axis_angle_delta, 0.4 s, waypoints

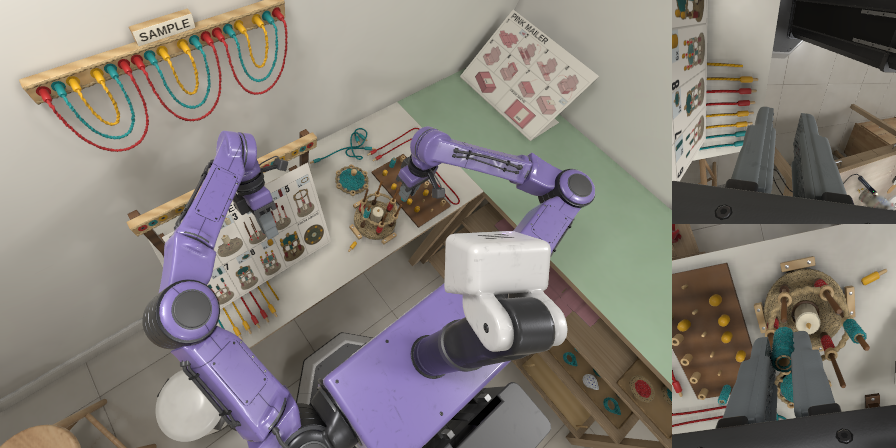R 387 -331 236, 0 -1 -100, 3 100 -1, 17. L 470 68 312, -50 1 -87, -87 2 50, 19. Base. Camera 122 215 1096, 31 -33 -89, -59 -80 9

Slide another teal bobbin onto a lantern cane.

right position: 0.0 0.0 -5.0; gripper: 1.3
left position: 0.0 0.0 0.0
base: 0.0 0.0 0.0
